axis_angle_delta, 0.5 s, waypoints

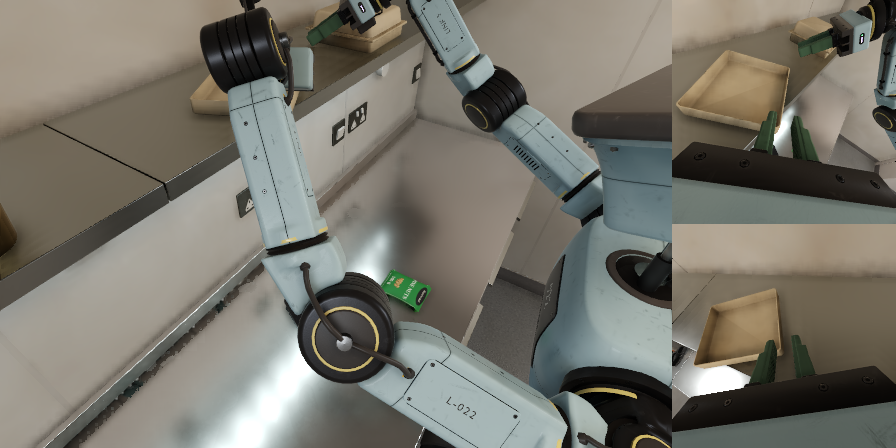R 652 -201 1683, 71 40 -58, 45 -89 -6, 22. L 579 11 1682, 36 -80 -48, -90 -42 3, 22. Camera 228 498 1917, 34 -66 -66, -88 -48 3

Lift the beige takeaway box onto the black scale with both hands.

right position: 1.4 0.8 0.1; rotation: -0.86 0.11 -0.49 4.6
left position: 1.2 -2.4 0.2; rotation: 0.82 -0.56 -0.11 2.1
